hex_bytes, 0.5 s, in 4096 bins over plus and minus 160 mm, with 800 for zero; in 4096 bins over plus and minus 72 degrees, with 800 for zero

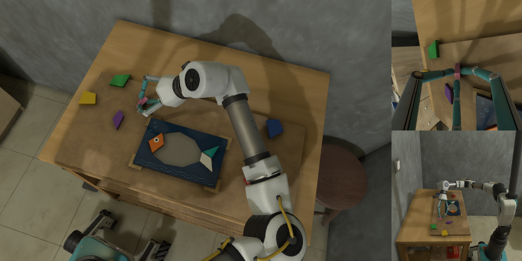R -139 696 404, -59 76 26, 41 56 -72, 19, tips 0 -12 200, 13 9 201, -18 10 200. Base. Camera 734, 2 92 40, 100 -3 0

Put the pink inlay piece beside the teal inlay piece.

8148266A57E58067E2C9180077E7F385D8287F47C88238018007FC800
